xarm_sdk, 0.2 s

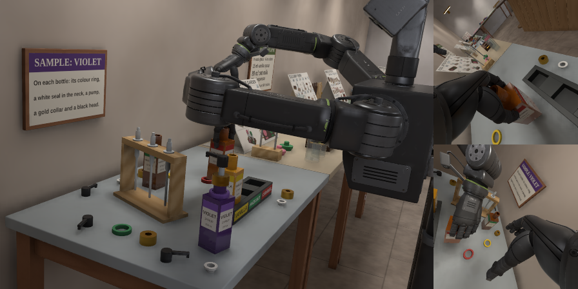R 551 -142 1084, 0 0 -100, 67 74 0, 81, tips 13 -10 103, 18 89 104, 3 90 105, -11 90 102, -24 88 86. L 490 -40 953, 0 0 -100, 16 99 0, 45, tips 13 -11 105, 18 -68 105, 3 -68 106, -11 -68 102, -23 -64 92. Base. Camera -18 1077 1249, 41 -88 -24, -89 -44 9
right.set_servo_cartesian([550.9, -141.9, 1083.8, -179.8, -0.2, 137.6])
right.set_gripper_position(850)
right.move_thumb(12.6, -10.4, 103.3)
right.move_index(17.7, 89.0, 104.2)
right.move_middle(3.3, 89.7, 105.3)
right.move_ring(-10.5, 90.0, 102.1)
right.move_little(-23.7, 87.9, 85.7)
left.set_servo_cartesian([490.4, -39.7, 953.0, 179.9, 0.2, 170.5])
left.set_gripper_position(471)
left.move_thumb(13.5, -10.8, 104.7)
left.move_index(17.7, -67.9, 105.2)
left.move_middle(3.5, -68.0, 105.5)
left.move_ring(-10.7, -68.1, 101.7)
left.move_little(-23.2, -64.1, 91.5)
base.move(0.0, 0.0, 0.0)

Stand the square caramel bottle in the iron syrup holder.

right.set_servo_cartesian([551.0, -142.1, 1083.6, -179.8, -0.1, 137.6])
right.move_thumb(12.5, -10.3, 103.3)
right.move_index(17.8, 89.0, 104.3)
right.move_middle(3.3, 89.6, 105.3)
right.move_ring(-10.6, 89.9, 102.2)
right.move_little(-23.7, 87.8, 85.8)
left.set_servo_cartesian([445.2, -65.5, 978.4, 180.0, -0.3, 175.5])
left.set_gripper_position(315)
left.move_thumb(14.0, -34.6, 99.5)
left.move_index(17.6, -54.2, 103.2)
left.move_middle(3.6, -59.5, 104.0)
left.move_ring(-10.5, -64.5, 101.3)
left.move_little(-23.1, -64.2, 91.5)
base.move(0.1, 0.1, 0.0)
